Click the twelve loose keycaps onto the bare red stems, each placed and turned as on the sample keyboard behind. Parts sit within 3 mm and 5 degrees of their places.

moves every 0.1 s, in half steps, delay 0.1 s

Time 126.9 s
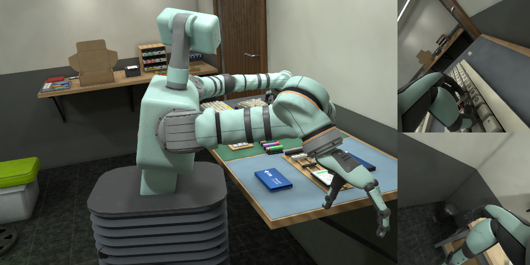C520 R556593379500600500561500421080t513490603i518589604m503590605e559578458 L579644699493599514544515412012t514477590i515443592m505463562e520598649

L497526499
L498532501
Lt499503503
L497530504t499504504
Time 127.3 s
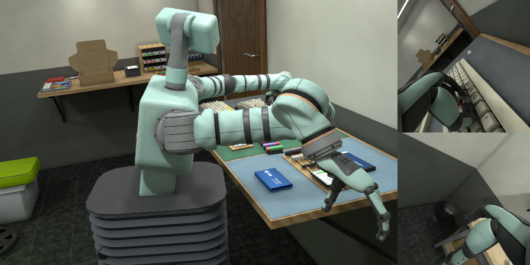C520 R555594378500600500561500421080t513490603i518589604m503590605e559578458 L579645698494599513545515412009t515475588i515443592m505463562e521599648

Lt498505505
Lt498506505
L497526504t498507506
L496514504496500500500t498508506
L496498506489500496500t498509506
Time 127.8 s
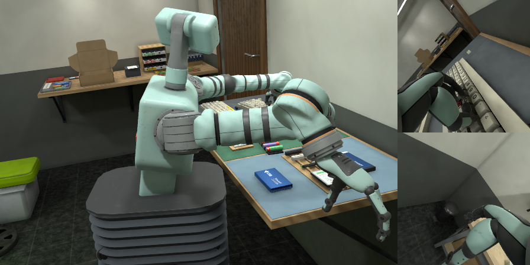C520 R555594378500600500561500421080t513490603i518589604m503590605e559578458 L579645698495599513545514412009t515475588i515443592m505463562e521599648

L496480504486500494500t498509506
L495466503484500490500
L495468498490500494500t500501501
Lt501496497
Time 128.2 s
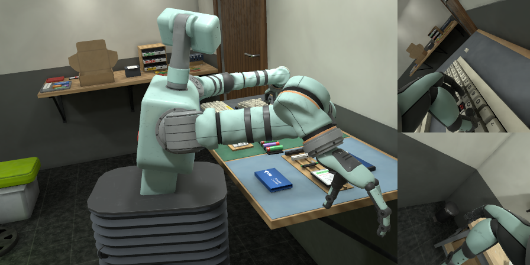C520 R556593380500600500561500421080t513490603i518589604m503590605e559578458 L579642699499600501546501411017t513483594i515443592m505463562e519596650

Lt501495497
Lt501496497
hold
hold
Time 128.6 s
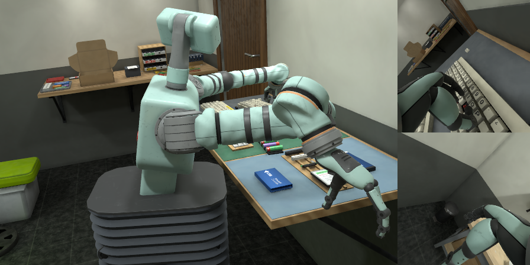C520 R556593379500600500561500421080t513490603i518589604m503590605e559578458 L579640698500600500545500411013t514479591i515443592m505463562e519595650

L496496500
hold
L496498497
L496498497
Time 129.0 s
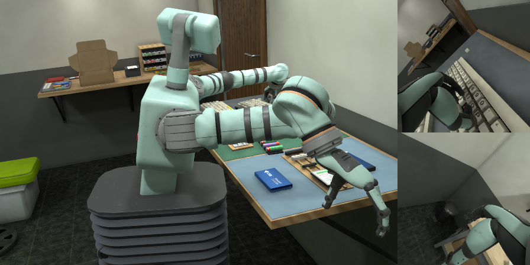C520 R556593379500600500561500421080t513490603i518589604m503590605e559578458 L579640699500600500546500411012t514478591i515443592m505463562e519595650

hold
hold
hold
Le508518494
Le511530490
